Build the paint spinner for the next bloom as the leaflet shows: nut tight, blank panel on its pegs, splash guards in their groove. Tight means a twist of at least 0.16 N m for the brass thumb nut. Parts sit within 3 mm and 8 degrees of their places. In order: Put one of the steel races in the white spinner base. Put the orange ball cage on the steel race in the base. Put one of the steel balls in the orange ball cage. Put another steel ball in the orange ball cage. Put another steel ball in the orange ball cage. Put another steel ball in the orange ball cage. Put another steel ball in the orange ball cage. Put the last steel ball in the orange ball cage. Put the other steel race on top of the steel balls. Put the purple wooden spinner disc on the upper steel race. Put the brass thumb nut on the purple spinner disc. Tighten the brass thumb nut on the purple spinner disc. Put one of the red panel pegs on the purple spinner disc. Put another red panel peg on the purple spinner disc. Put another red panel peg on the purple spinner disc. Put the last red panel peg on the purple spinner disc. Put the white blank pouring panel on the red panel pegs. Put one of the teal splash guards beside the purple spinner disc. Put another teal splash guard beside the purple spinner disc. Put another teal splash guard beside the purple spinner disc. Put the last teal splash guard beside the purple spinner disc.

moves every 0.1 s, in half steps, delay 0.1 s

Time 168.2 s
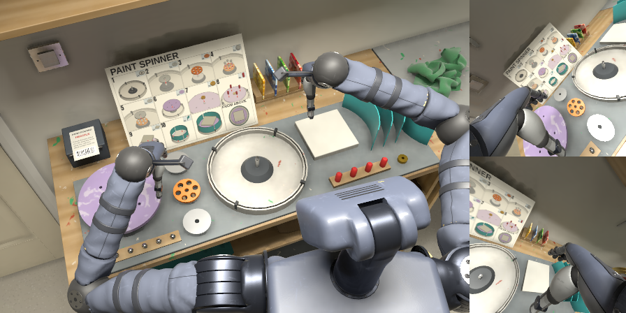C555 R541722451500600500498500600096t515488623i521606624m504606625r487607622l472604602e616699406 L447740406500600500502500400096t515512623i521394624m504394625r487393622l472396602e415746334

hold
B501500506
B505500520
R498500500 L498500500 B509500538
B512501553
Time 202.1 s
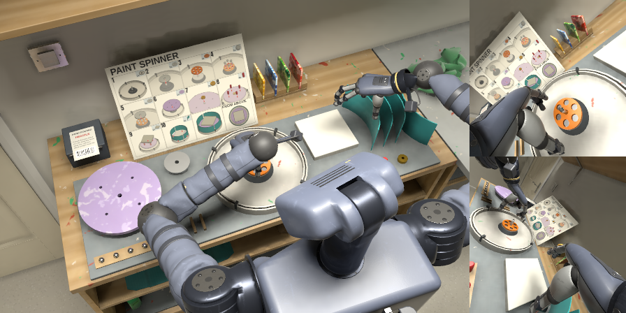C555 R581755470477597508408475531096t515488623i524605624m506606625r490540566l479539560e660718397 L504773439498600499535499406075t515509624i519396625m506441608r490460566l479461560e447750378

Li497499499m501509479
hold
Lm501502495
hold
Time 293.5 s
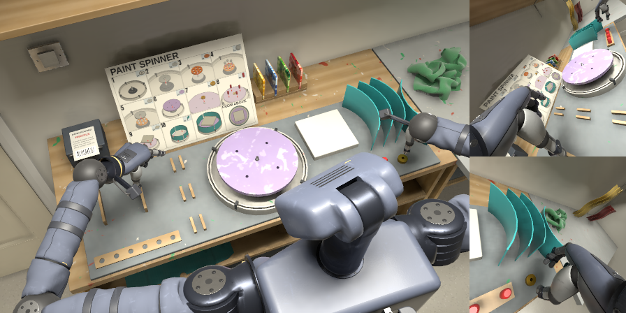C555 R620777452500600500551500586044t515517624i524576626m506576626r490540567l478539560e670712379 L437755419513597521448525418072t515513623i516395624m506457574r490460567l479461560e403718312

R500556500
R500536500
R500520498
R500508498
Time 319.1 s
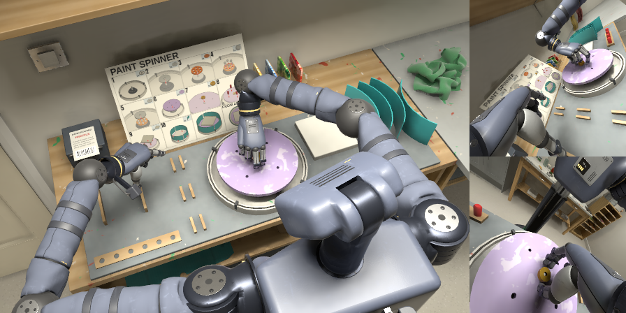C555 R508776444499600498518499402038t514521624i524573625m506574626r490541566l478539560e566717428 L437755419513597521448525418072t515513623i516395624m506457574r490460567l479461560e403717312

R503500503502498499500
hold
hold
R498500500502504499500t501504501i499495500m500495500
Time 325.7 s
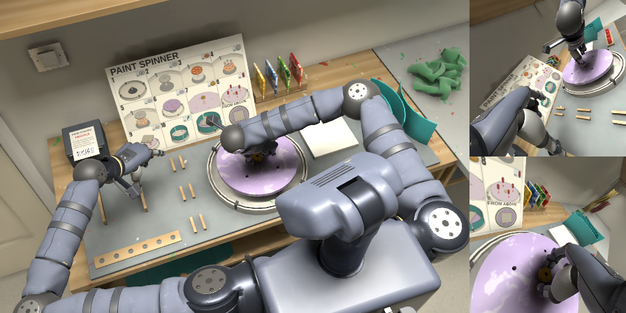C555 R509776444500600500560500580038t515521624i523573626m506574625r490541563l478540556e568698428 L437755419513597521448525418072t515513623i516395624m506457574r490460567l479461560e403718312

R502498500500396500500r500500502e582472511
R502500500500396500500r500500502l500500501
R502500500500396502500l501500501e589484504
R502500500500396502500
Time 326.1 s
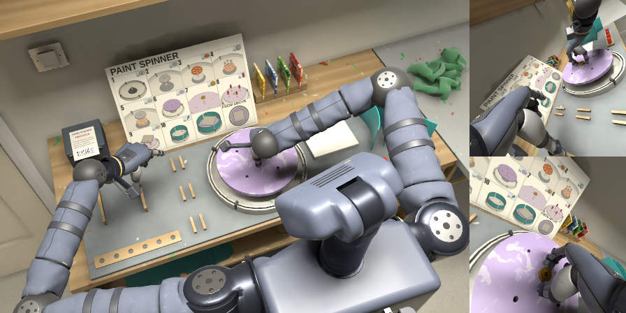C555 R509776444501600500477500597038t515521624i523573626m506573625r490541566l478540558e589692430 L437755419513597521448525418072t515513623i516395624m506457574r490460567l479461560e403718312

R501498502500400502500l501500501e573490496
R501500502498406500500l500499501
R501500502498420501500e523476491
R499500504500438502500
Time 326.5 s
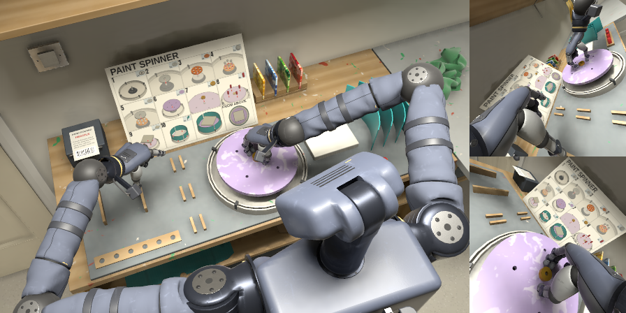C555 R509776444501600500418501558038t515521624i523573626m506573625r490541566l479539559e600688429 L437755419513597521448525418072t515513623i516395624m506457574r490460567l479461560e403718312

R499498506500452502500
R499498504500458502500e508508502
R499498504500458502500e530550511
R501502502500452500500e542590516
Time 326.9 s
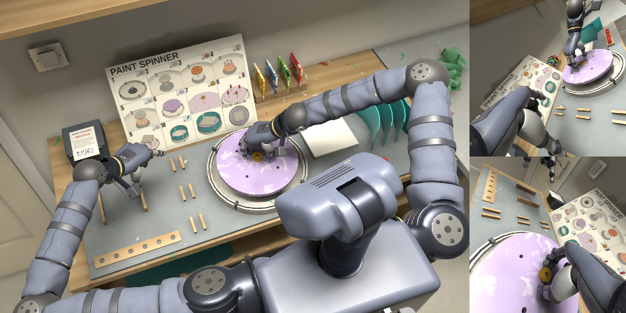C555 R509776444500600500403500525038t515521624i523573626m506573625r490541566l478539559e602690429 L437755418513597521448525418072t515513623i516395624m506457574r490460567l479461560e403718312

R503502503500444500500
R504502501500438500500
R500498500500432500500
R498500500500418500500
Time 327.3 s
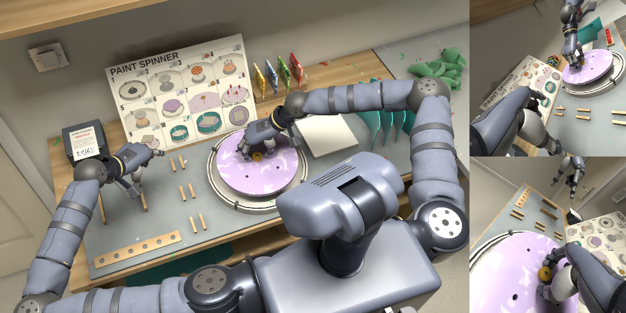C555 R509776444500600500401500484038t515521624i523573626m506573625r490541566l478539559e605708432 L437755419513597521448525418072t515513623i516395624m506457574r490460567l479461560e403718312

R498500500500404500500
R498502500500396500500e413534504
R498500500500394500500
R498500500502392500500e384508494
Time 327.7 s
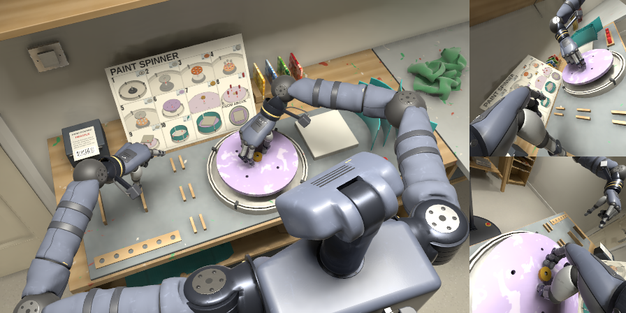C555 R509776445500600500435500424038t515521624i523573626m506573625r490541566l478539559e589717432 L437755419513597521448525418072t515513623i516395624m506457574r490460567l479461560e403718312

R498500500502392500500
R498500500502392499500
R500500500502404499500e399492475
R500500500503442497500
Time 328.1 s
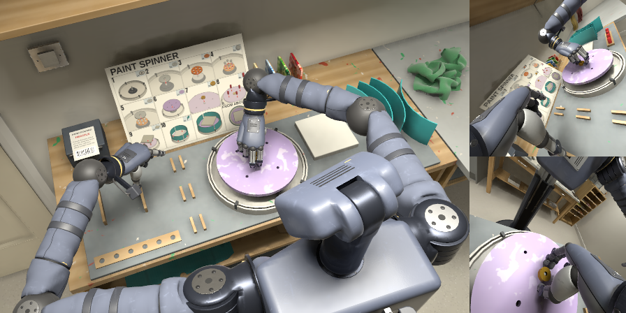C555 R509776444499600499499499400038t515521624i523573626m506573625r490541566l478539559e571717429 L437755419513597521448525418072t515513623i516395624m506457574r490460567l479461560e403718312

R501498502503478497500
hold
hold
hold
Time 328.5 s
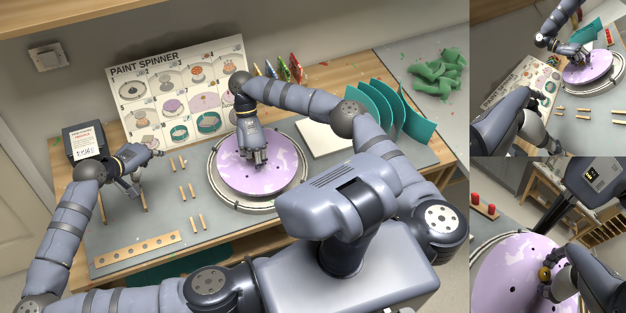C555 R509776444500600499525500403038t515521624i523573626m506573625r490541566l478539559e563716427 L437755419513597521448525418072t515513623i516395624m506457574r490460567l479461560e403718312

Ri500497499m500499500
R500500500500504500500t500505500i500493499m500495500
R500500500500508500500
R502500500500508500500i500496500m500495500
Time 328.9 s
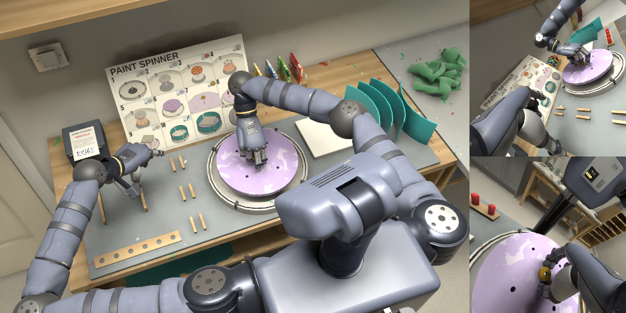C555 R509776444500600500524500403035t515521624i523570625m506572625r490541566l478539559e563716427 L437755419513597521448525418072t515513623i516395624m506457574r490460567l479461560e403718312

R500500500500508500500t500504500i500496500m500495500
R500500500500510500500t500504500i500501500m500495500
R500500500500516500500t500504500m500495500
R502500500500548500500t500502499i500499499m500499499
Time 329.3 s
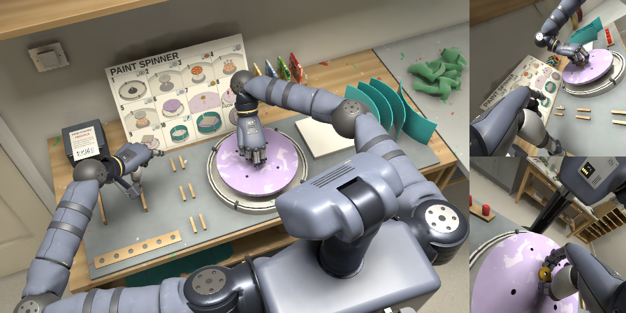C555 R509776444500600500517500402025t515526624i524567625m506566626r490541566l478539559e565717428 L437755419513597521448525418072t515513623i516395624m506457574r490460567l479461560e403718312

R502502500500584500500t501507498i500495499m500496498r500500498l501500499e589500523
R503500503500600500500t502510497i499493499m500496498r500500497l501500497
R504498501500604502500t502511497m500496498
R504498501500606502500t503511497i499494499m500495498r500500497l501500497e615488508
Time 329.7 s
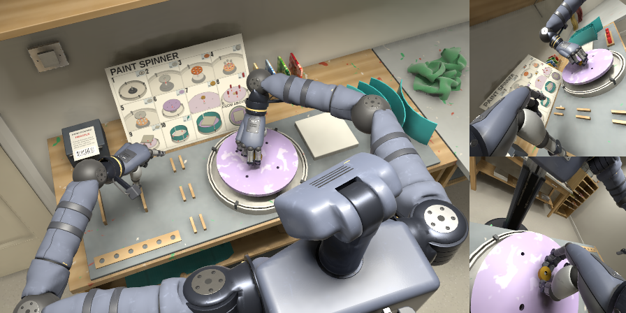C555 R509776445501600500467501406022t514528624i524566625m506564625r490541565l479539558e580717431 L437755419513597521448525418072t515513623i516395624m506457574r490460567l479461560e403718312

R502498499500604500500t503512497i499493498m500495498r500500497l501501497
R502498499500600500500
R502498499501596502500t504512497m500494498r500500497l500500498e567450493
R502498499501582502500l500500498e539426493
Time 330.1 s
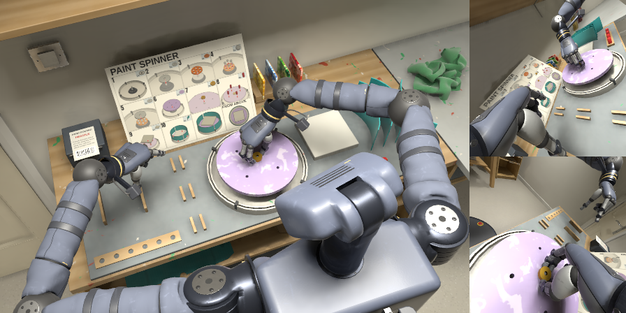C555 R509776445501600500411501454021t514529623i524566625m506564625r490540561l479540555e601713432 L437755419513597521448525418072t515513623i516395624m506457574r490460567l479461560e403718312

R500498498500566502500
R500498498500556500500r500501497l500501498
R500498498500554500500
R501498496500552500500e478434491
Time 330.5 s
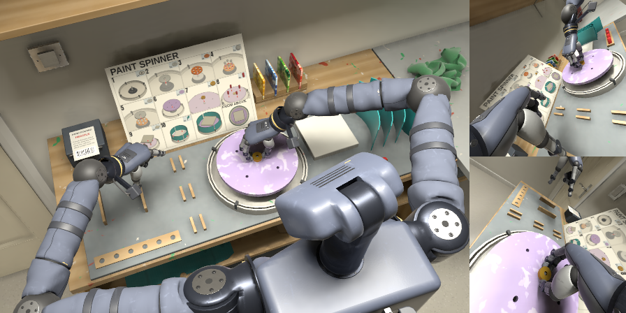C555 R509776445500600500400500505021t514529624i524566625m506563625r490540559l479540553e605699431 L437755419513597521448525418072t515513623i516395624m506457574r490460567l479461560e403718312

R501498496500548500500e489470495
R499498496500548500500m500495498r499501499l500501499e501512502
R501498496502548500500e511540507
R501500496502562499500e506554510
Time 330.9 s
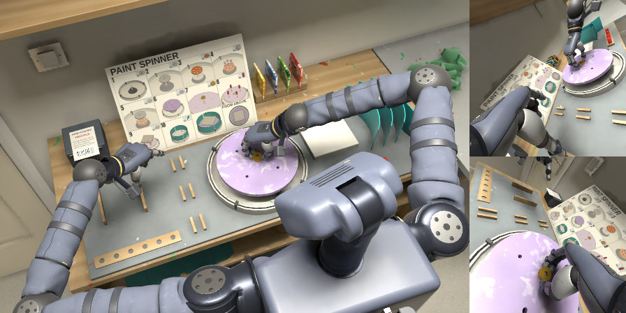C555 R509776444500600499410501544021t514529624i524566625m506564625r490542557l478541551e604695430 L437755419513597521448525418072t515513623i516395624m506457574r490460567l479461560e403718312

R499500498500586498500t505512497r500502499
R499498498500600500500
R499498498502604500500e422516507
R497498497502604499500
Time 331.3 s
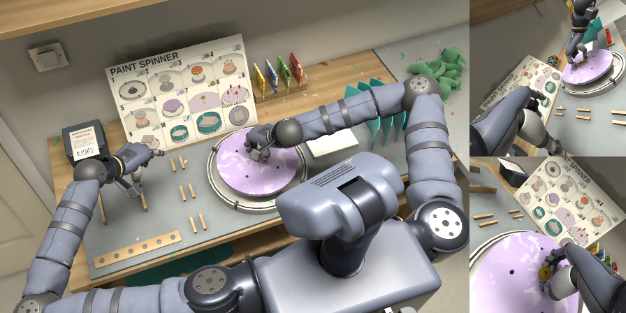C555 R510776444500600499445501584021t515529624i524566625m506564625r490543556l478541551e600702432 L437755419513597521448525418072t515513623i516395624m506457574r490460567l479461560e403718312

R496498499500606498500e404512498
R496498499500606498500
R496498499500604498500e409510487
R496498501500604498500 Le500496500
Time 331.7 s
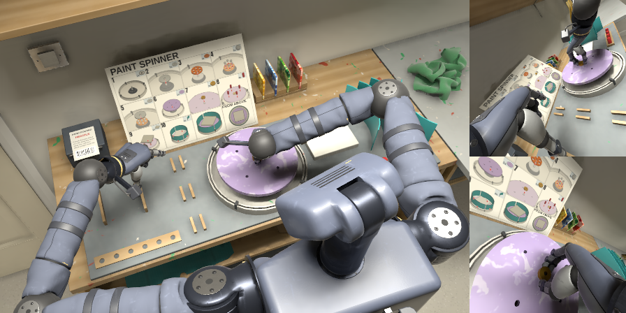C555 R509777444499600499528501596021t515529624i524566625m506563625r490543556l478541551e577705431 L437755418513597521448525418072t515513623i516395624m506457574r490460567l479461560e403719312

R496498501501604496500
R496498501500604498500e432546482
R498498501500604498500
R498498501500578498500
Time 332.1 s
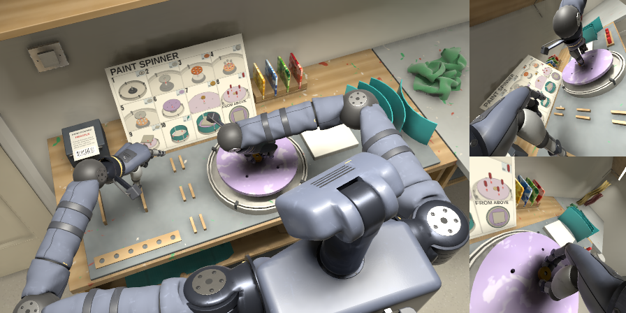C555 R509777444499600500587501550021t514529624i524566625m506564625r490543556l478541551e563713427 L437755418513597521448525418072t515513623i516395624m506457574r490460567l479461560e403719312

R498498501500538498500
R500498502500510500500
hold
hold
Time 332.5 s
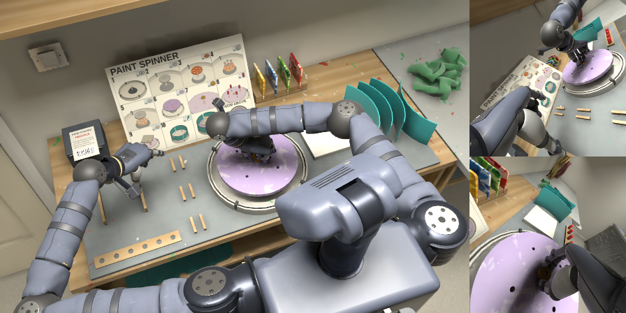C555 R509776444500600500597500526021t514529624i524566625m506564625r490543556l478541551e561715426 L437755418513597521448525418072t515513623i516395624m506457574r490460567l479461560e403719312

Rt502506499i500497499m500498499
R500496502t500499500i500501500m500501500
Rt500498500i500502500m500502500
R500498502t500497500i500503500m500503500e496492499
R500500502500474500500t500496500i500504500m500503500e505472503
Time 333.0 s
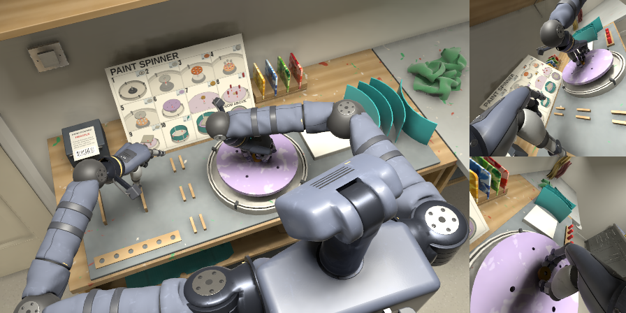C555 R509776444500600500597500526025t514527624i524568625m506566625r490543556l478541551e561714426 L437755419513597521448525418072t515513623i516395624m506457574r490460567l479461560e403718312

R500500502500432500500t501495500i500505500m500507500r500498502l500499501
R502500500500406500500t501495500m500508500r500499503l500499503
R504498499500398500500r500498507l501498506e561464518
R504498501500398500500m500502500r500500505l500500504
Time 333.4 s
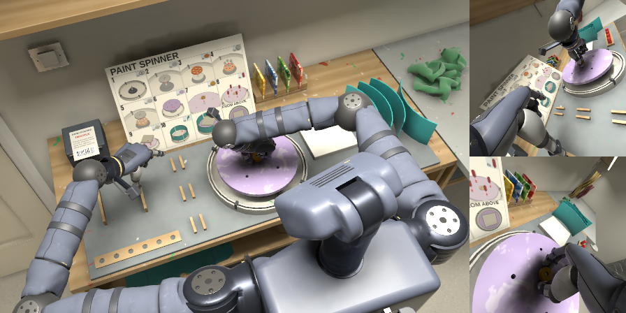C555 R509776444500600500578500563035t515522624i524572625m506572625r490542557l478541552e566709428 L437755418513597521448525418072t515513623i516395624m506457574r490460567l479461560e403718312

R502498500500398500500m500499500r500499503l500500502e571468514
R500500500500398500500r500500502l500500502
R502500500500398500500r500500502e585476507
R502500500500398502500r500500502
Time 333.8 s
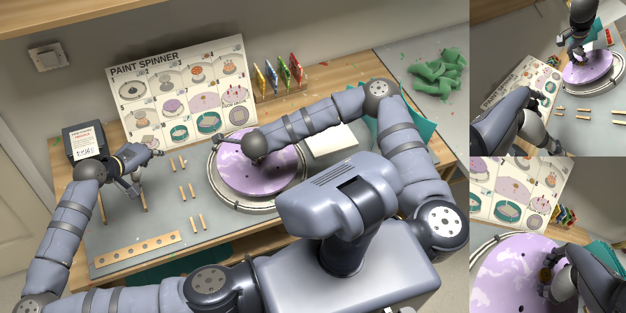C555 R509776444501600500504500600038t515521624i524573625m506574625r490541563l478540557e586701432 L437755418513597521448525418072t515513623i516395624m506457574r490460567l479461560e403718312

R502498500498398501500r500500502l500500502e591486498
R501500502500402502500
R500500502500404502500r500499501e565484493
R500500502500414500500r500499501l501500501
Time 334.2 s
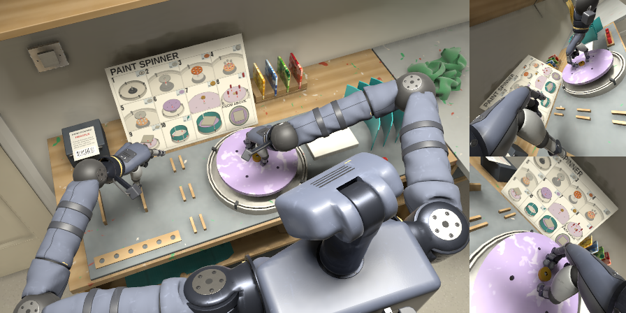C555 R509776444501600500442500581038t515521624i524573625m506573625r490541565l478540559e599699432 L437755419513597521448525418072t515513623i516395624m506457574r490460567l479461560e403718312

R499498504500430502500
R499500504498442501500
R501498504498446501500
R500498502500446500500e512524503
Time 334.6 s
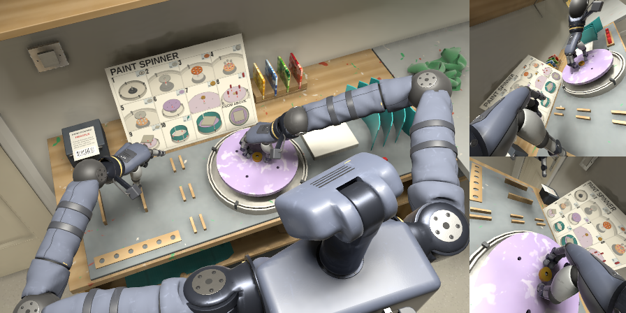C555 R509776444501600500406501534038t515521624i524573625m506573625r490540566l479539559e605695430 L437755419513597521448525418072t515513623i516395624m506457574r490460567l479461560e403718312

R500500502502446500500e517562506
R500502500500444500500e515584506
R501500502500442502500e507594504 Le500504498
R500498502500428500500e485598501
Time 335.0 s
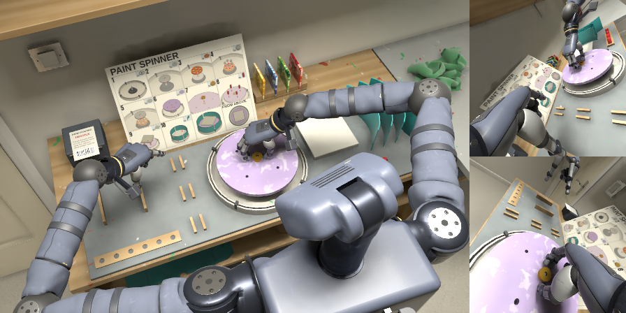C555 R509776444500600500400500494038t515521624i524573625m506573625r490540566l479539559e608711431 L437755419513597521448525418072t515513623i516395624m506457574r490460567l479461560e403718312

R502502500500412500500
R500502498500402500500
R498500501500400500500
R496500499500430500500
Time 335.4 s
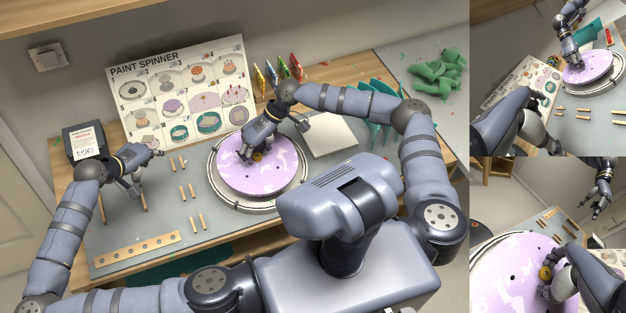C555 R509776445500600500418500443038t515521624i524573625m506573625r490540566l479539559e600722432 L437755419513597521448525418072t515513623i516395624m506457574r490460567l479461560e403718312

R499500498500470500500
hold
R502498500
hold
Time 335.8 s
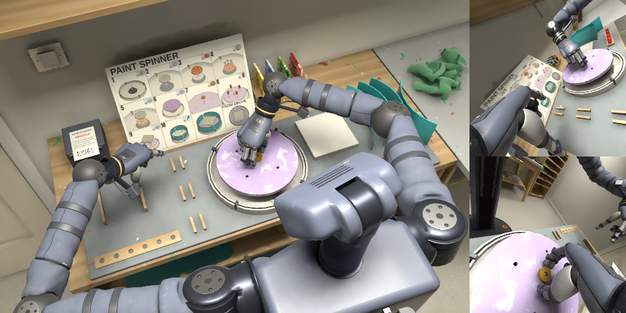C555 R509776444500600499440499420038t515521624i524573625m506573625r490540566l479539559e590723432 L437755419513597521448525418072t515513623i516395624m506457574r490460567l479461560e403718312

hold
hold
R500502502
hold
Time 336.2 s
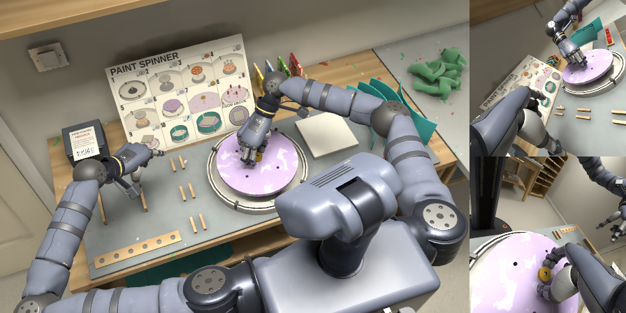C555 R509776444500600500440500420038t515521624i524573625m506573625r490540566l479539559e590723432 L437755419513597521448525418072t515513623i516395624m506457574r490460567l479461560e403719312

hold
hold
R500500500500504500500t500504500i500496500m500496500
R500498500500508500500
R500498500500508500500m500495500
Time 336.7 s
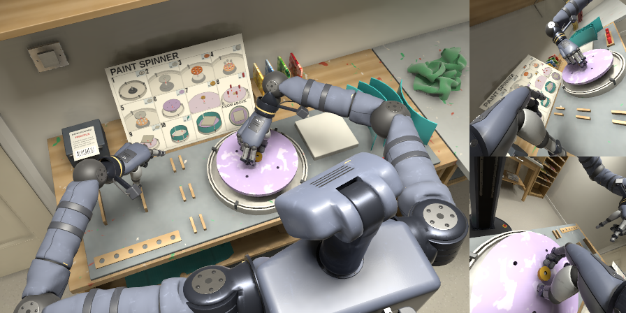C555 R509776445500600500438500422034t515522624i524571625m506572625r490540566l479539559e591723432 L437755419513597521448525418072t515513623i516395624m506457574r490460567l479461560e403719312

R500500498500508500500t500503500i500496500m500496500
R500500498502508500500t500503500i500496500m500496500
R500500500500514500500m500495500
R502500500500528500500t500500501i500496500m500496500
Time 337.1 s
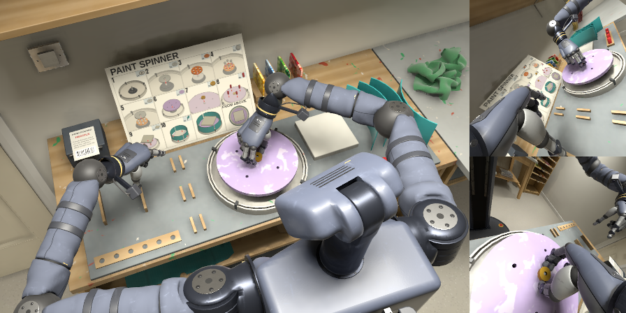C555 R509776445500600500433500426026t515526624i524567625m506566625r490540566l479539559e593723432 L437755419513597521448525418072t515513623i516395624m506457574r490460567l479461560e403719312

R502500500500544500500t500498500i500501500m500495500e546492498
R502500500500552500500t500503500i499499500m500498500
R501500502500554500500t501514496i499495498m500494497r500500498l500500498
R502500500500554500500t502523493i498489497m499490495r500500497
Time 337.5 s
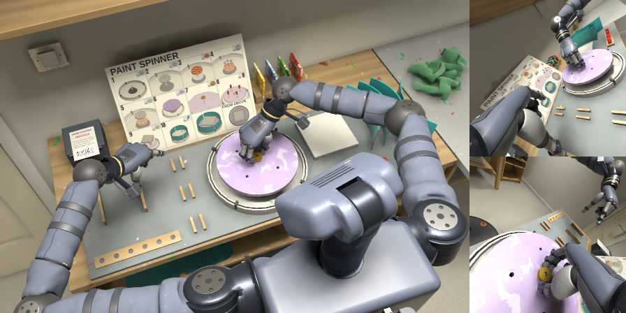C555 R509776444500600500413500451025t515525624i524566625m506565626r490540566l479539559e602722431 L437755418513597521448525418072t515513623i516395624m506457574r490460567l479461560e403718312

R502500500502554500500t503524492i498487496m499488494l501500497e540474497
R500498500501554502500t503520494i498489497m500490496r500500497
R500498500500554500500r500500497l501501498
R500498500500554500500t504521494i499488497l500500498
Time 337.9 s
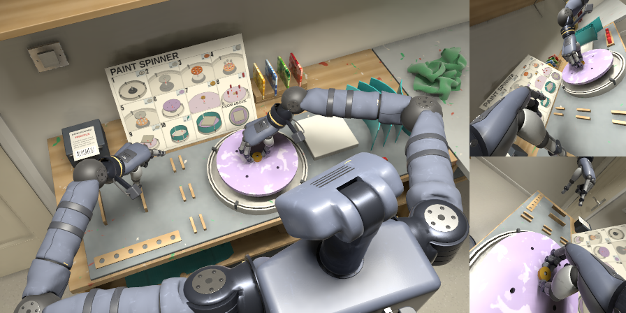C555 R509776445500600500401500484021t514528624i524566625m506562624r490540563l479540557e608718431 L437755419513597521448525418072t515513623i516395624m506457574r490460567l479461560e403719312

R500498500500554500500t504516496i499491498m500493498r500500497l500500498
R500498498500554500500l500500498
R500500498500554500500r500501497l500501498
R500500498500554500500t506517495i498491497m499492497l500501498
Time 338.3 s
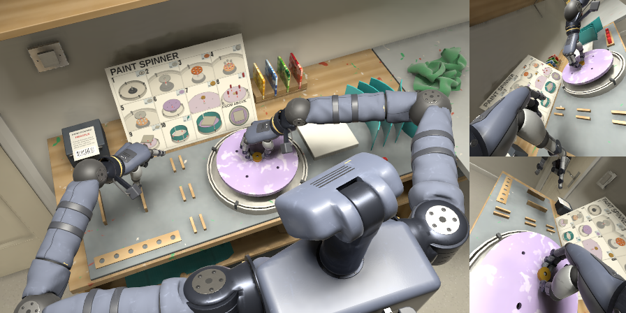C555 R509776445500600500404500528020t512529624i524564625m507563625r490540559l479540554e610712431 L437755419513597521448525418072t515513623i516395624m506457574r490460567l479461560e403719312

R500500498498554500500t508519494i498490497m499491496r500501498l500501498
R500500498500556500500t510522492i498489496m499489495e483502502
R498500500500556500500t511523492i498489496r499501499l500501499
R499498498500556500500
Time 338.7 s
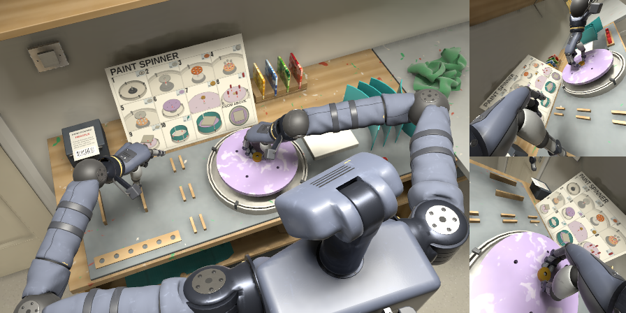C555 R509776445500600500422500562018t509530623i524564625m506563625r490541557l478541552e607712431 L437755419513597521448525418072t515513623i516395624m506457574r490460567l479461560e403718312

R499498498500556500500t513523492r500501499
R499500498500556498500e455504506
R499498498499556498500t516523492m499488495r500501499 Le500498502
R497498497498556500500
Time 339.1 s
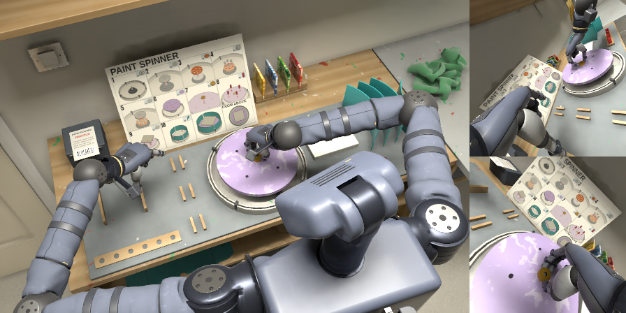C555 R509777445500600500448499585017t507531623i525563624m506562625r490542556l478542551e602714432 L437755419513597521448525418072t515513623i516395624m506457574r490460567l479461560e403718312

R497498497500554500500t519522492i496488496m499490496
R495498495500540500500i496487496m500494497
R489498493499526498500t519521492m500497499
R489498495499520498500
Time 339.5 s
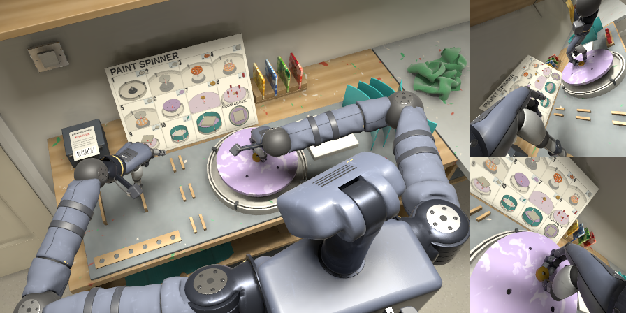C555 R511777445499600501483499599013t508532622i523563625m506557623r490543556l478542551e593716432 L438755419513597521448525418072t515513623i516395624m506457574r490460567l479461560e403718312

R487498495500518500500 L495502497
R487498495500518500500
R485498494498522500500
R485498494498534500500t509522493i499487496m500492497
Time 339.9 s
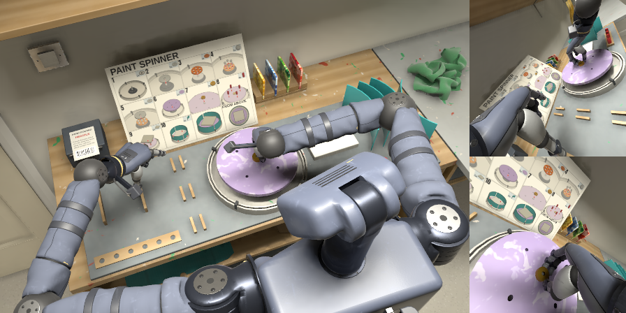C555 R511777445500600501496499600012t507533622i523563625m506557623r490543556l478542551e589717432 L438755418513597521448525418072t515513623i516395624m506457574r490460567l479461560e403718312

R487498495498544501500e454508495 L498502501
R487498495498540500500e458502496
R489498495498528500500t513520494i497487497m500492497
R489496495498520500500
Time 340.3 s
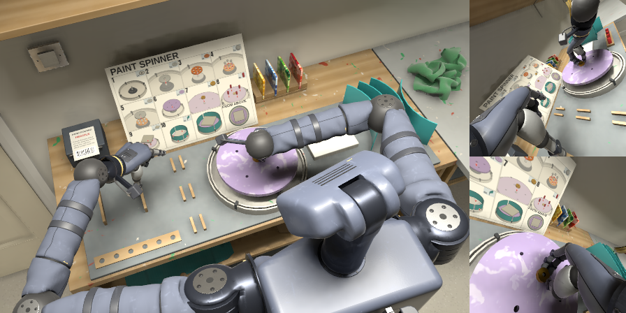C555 R510777445500600501521499598007t502537621i525562625m506556623r490543556l478542551e584718432 L438755419513597521448525418072t515513623i516395624m506457574r490460567l479461560e403717312

R489498495498518500500 L496498499
R489498493498518500500
R487498495498520500500t515519494i498485495m499490496
R485498494498532500500e460486495 L496502499
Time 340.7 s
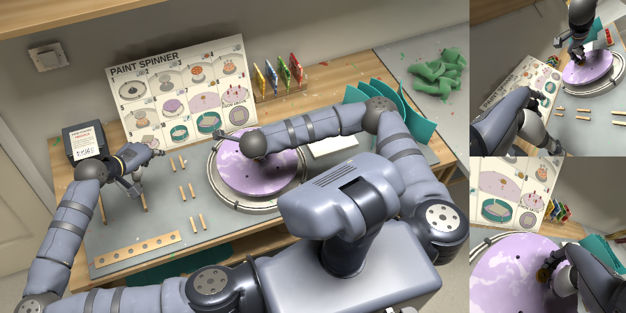C555 R511776445500600501534499594004t502539620i523561626m507555623r490543556l478542551e581719431 L438755419513597521448525418072t515513623i516395624m506457574r490460567l479461560e403718312

R485500494498546500500e448472492
R485500492498552500500t513514495i497486495m499489495e445472489
R485500492498552501500e451470489
R485498492498552501500e449468488
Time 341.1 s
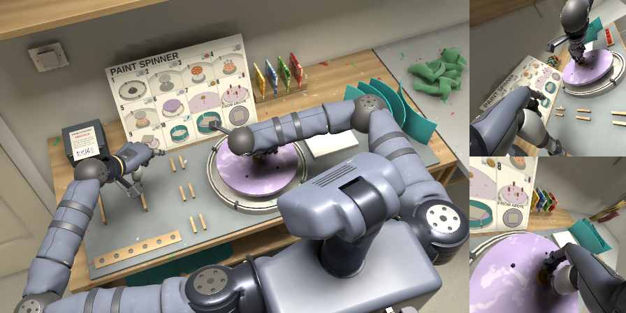C555 R511777445500600501565499576000t502548618i524558625m506555624r490543556l478542551e571713430 L438755419513597521448525418072t515513623i516395624m506457574r490460567l479461560e403718312

R485498492498554501500e452476487
R485498492496554501500e456494486 Le500496502
R483498492496554501500t515506499e460506487
R483498492498554501500e462518487
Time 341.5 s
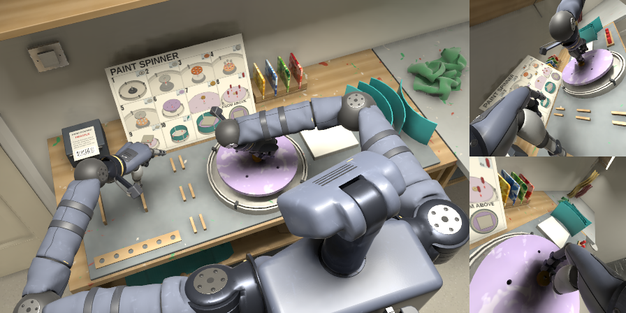C555 R511777445500600501587499550000t502553616i523555624m507556625r490543556l478542551e565710428 L438755419513597521448524418072t515513623i516395624m506457574r490460567l479461560e403717312

R481498492498554501500e466516486
R481498492498554501500e466510486
R481498492498550501500e468502486
R485498492496532501500t514503501i499492497m498485494e479500491
